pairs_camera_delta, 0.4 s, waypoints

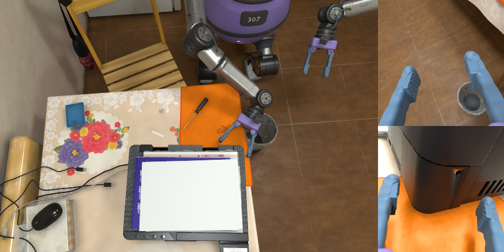R 171 78 1111, -50 86 -10, -86 -48 18, 100. L 481 -206 1135, -15 95 27, -98 -17 8, 60. Camera 1142, -2 -32 -95

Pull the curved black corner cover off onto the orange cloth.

R: position x=-13 y=+23 z=-2 | L: position x=+0 y=+0 z=+0
